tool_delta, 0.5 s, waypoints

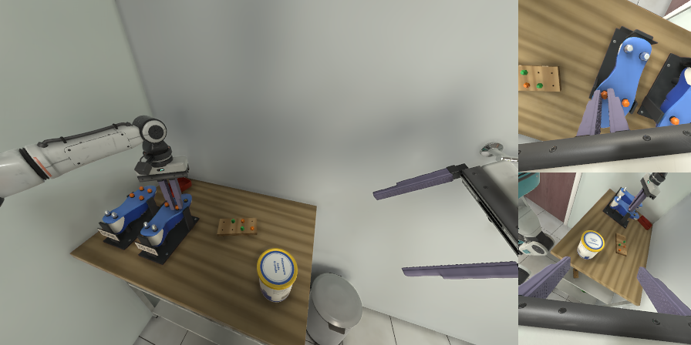R 250 266 214, -73 62 26, 3 -36 93, 128. L -275 414 431, 0 100 0, -98 0 -21, 12. Base. Camera 537, 0 55 83, 100 0 0

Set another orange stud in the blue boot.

R500500500 L500500501500500627497 B500500500
